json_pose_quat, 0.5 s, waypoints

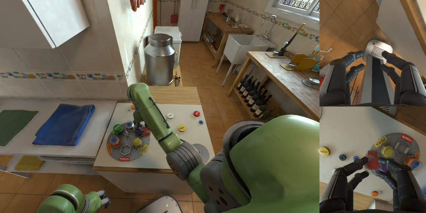R 477 -130 188, 0 -1 -100, 7 100 -1, 20, tips 20 -17 145, 18 19 145, -18 17 145, -18 -17 145. L 243 188 98, 0 0 -100, 36 -93 0, 40, tips 18 28 147, 18 -28 146, -18 -28 146, -18 28 147. Base. Camera 102 -36 766, 61 -30 -74, -45 -89 0
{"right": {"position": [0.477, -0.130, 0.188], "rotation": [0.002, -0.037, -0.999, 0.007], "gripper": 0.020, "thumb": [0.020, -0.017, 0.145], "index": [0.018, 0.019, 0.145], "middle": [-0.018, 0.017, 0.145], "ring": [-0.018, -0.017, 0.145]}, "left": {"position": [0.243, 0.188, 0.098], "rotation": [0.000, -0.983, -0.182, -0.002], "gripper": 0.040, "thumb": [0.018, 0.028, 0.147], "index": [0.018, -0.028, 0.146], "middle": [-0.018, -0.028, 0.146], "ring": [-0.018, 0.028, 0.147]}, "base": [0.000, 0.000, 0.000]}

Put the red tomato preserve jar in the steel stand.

{"right": {"position": [0.476, 0.003, 0.170], "rotation": [0.003, -0.034, -0.999, 0.002], "gripper": 0.006, "thumb": [0.017, 0.006, 0.134], "index": [0.019, -0.014, 0.129], "middle": [-0.017, -0.015, 0.128], "ring": [-0.017, 0.015, 0.128]}, "left": {"rotation": [0.000, -0.983, -0.182, -0.003], "index": [0.018, -0.028, 0.147], "middle": [-0.018, -0.028, 0.147]}}
